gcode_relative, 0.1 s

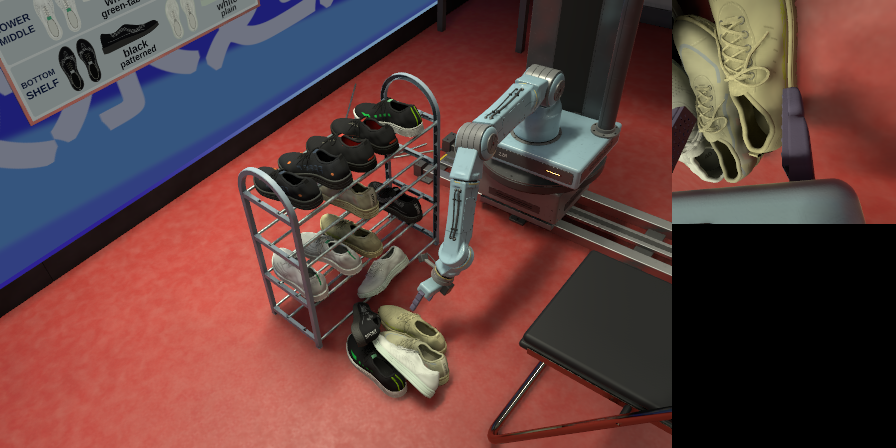R 708 18 116, 30 -29 -91, -95 3 -32, 72. Base. Camera 1738 748 1593, -51 -54 -67, -66 75 -10

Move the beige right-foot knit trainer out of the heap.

G91 G1 X0.6 Y3.3 Z-2.7 A1.5 B-0.2 C0.1 S72.0
